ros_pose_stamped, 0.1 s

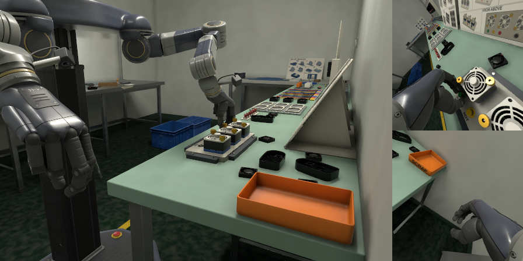R 453 -407 97, 1 1 -100, 100 0 1, 17, tips 15 30 125, 24 63 125, 7 63 125, -10 40 66, -21 39 60. L 435 228 35, 0 1 -100, -15 -99 -1, 17, tips 15 -30 124, 24 -63 125, 7 -63 126, -10 -41 63, -22 -40 58. Base. Camera 777 -634 267, -45 85 -26, 88 47 0
right_pose: {position: {x: 0.4528, y: -0.4072, z: 0.0971}, orientation: {x: -0.709, y: -0.706, z: -0.004, w: 0.001}}
right_gripper: {position: 0.0175}
right_thumb: {thumb_x: 0.0146, thumb_y: 0.0305, thumb_z: 0.1248}
right_index: {index_x: 0.0238, index_y: 0.0626, index_z: 0.1253}
right_middle: {middle_x: 0.0066, middle_y: 0.0633, middle_z: 0.1254}
right_ring: {ring_x: -0.0103, ring_y: 0.0403, ring_z: 0.0659}
right_little: {little_x: -0.0212, little_y: 0.0394, little_z: 0.0598}
left_pose: {position: {x: 0.4353, y: 0.2282, z: 0.0351}, orientation: {x: -0.997, y: 0.074, z: 0.000, w: 0.003}}
left_gripper: {position: 0.0174}
left_thumb: {thumb_x: 0.0151, thumb_y: -0.0305, thumb_z: 0.1242}
left_index: {index_x: 0.0237, index_y: -0.0627, index_z: 0.1254}
left_middle: {middle_x: 0.0068, middle_y: -0.0631, middle_z: 0.1256}
left_ring: {ring_x: -0.0103, ring_y: -0.0413, ring_z: 0.0631}
left_little: {little_x: -0.0215, little_y: -0.0396, little_z: 0.0578}
base: {forward: 0.0000, left: 0.0000, turn_left: 0.000}

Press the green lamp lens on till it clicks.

right_thumb: {thumb_x: 0.0146, thumb_y: 0.0302, thumb_z: 0.1248}
right_index: {index_x: 0.0238, index_y: 0.0632, index_z: 0.1253}
right_middle: {middle_x: 0.0066, middle_y: 0.0638, middle_z: 0.1254}
right_ring: {ring_x: -0.0099, ring_y: 0.0403, ring_z: 0.0656}
right_little: {little_x: -0.0217, little_y: 0.0392, little_z: 0.0591}
left_pose: {position: {x: 0.4358, y: 0.2289, z: 0.0457}, orientation: {x: -0.997, y: 0.074, z: 0.000, w: 0.003}}
left_gripper: {position: 0.0176}
left_thumb: {thumb_x: 0.0152, thumb_y: -0.0306, thumb_z: 0.1244}
left_index: {index_x: 0.0237, index_y: -0.0624, index_z: 0.1253}
left_middle: {middle_x: 0.0067, middle_y: -0.0632, middle_z: 0.1256}
left_ring: {ring_x: -0.0103, ring_y: -0.0413, ring_z: 0.0651}
left_little: {little_x: -0.0210, little_y: -0.0397, little_z: 0.0586}
base: {forward: 0.0000, left: 0.0001, turn_left: 0.000}
